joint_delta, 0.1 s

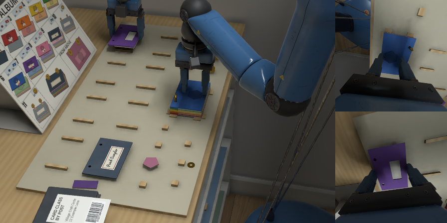R joints 6 43 43 0 -85 -98, 666 -275 47, 0 0 -100, -100 -4 0, 83. L joints -37 5 104 0 -109 -51, 384 -16 62, 0 0 -100, 100 3 0, 44. Torso joints 730. Base. Camera 105 1167 918, 23 -76 -61, -96 -27 -2

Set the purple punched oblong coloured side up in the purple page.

R480434664500400520490 L516502520500477486500 B500500500
